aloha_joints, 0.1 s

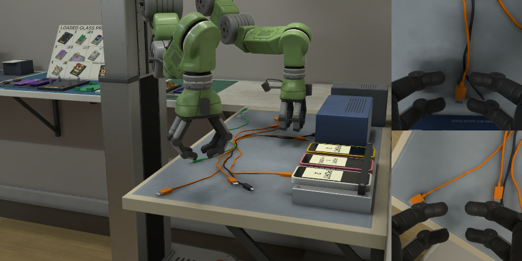R joints 54 18 5 88 122 146 28, 344 -563 922, 0 1 -100, 77 64 0, 19, tips 18 -17 131, 18 17 131, -18 18 130, -18 -18 131. L joints -41 14 33 46 142 115 94, 456 -132 880, 0 0 -100, -1 100 0, 26, tips 18 21 130, 18 -21 130, -18 -21 130, -18 21 131. Torso joints 810. Base. Camera 714 -1482 1251, -37 89 -26, 93 38 -2
[-0.719, 0.252, 0.582, 0.803, 2.478, 2.005, 1.634, 0.21, 0.018, 0.021, 0.130, 0.018, -0.021, 0.130, -0.018, -0.021, 0.130, -0.018, 0.021, 0.131, 0.948, 0.319, 0.087, 1.541, 2.129, 2.542, 0.483, 0.15, 0.018, -0.017, 0.131, 0.018, 0.017, 0.131, -0.018, 0.018, 0.130, -0.018, -0.018, 0.131, 0.810, 0.000, 0.000, 0.000]

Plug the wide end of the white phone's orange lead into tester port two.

[-0.716, 0.255, 0.581, 0.799, 2.479, 2.002, 1.624, 0.19, 0.018, 0.019, 0.130, 0.018, -0.019, 0.130, -0.018, -0.019, 0.130, -0.018, 0.021, 0.131, 0.948, 0.318, 0.088, 1.542, 2.128, 2.543, 0.483, 0.15, 0.018, -0.018, 0.131, 0.018, 0.017, 0.131, -0.018, 0.018, 0.130, -0.018, -0.018, 0.130, 0.810, 0.000, 0.000, 0.000]
